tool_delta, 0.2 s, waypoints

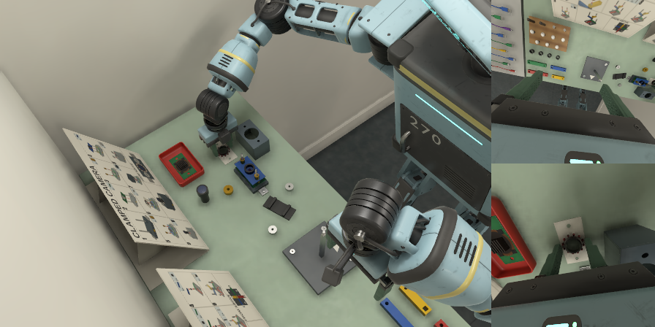R -184 1187 857, 0 100 0, 81 0 58, 44. L 120 803 305, 0 100 0, -58 0 81, 110. Base. Camera 1208, -8 83 55, 100 9 0

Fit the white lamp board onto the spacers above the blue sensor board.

R500500503500500500500 L500500500 B500500500
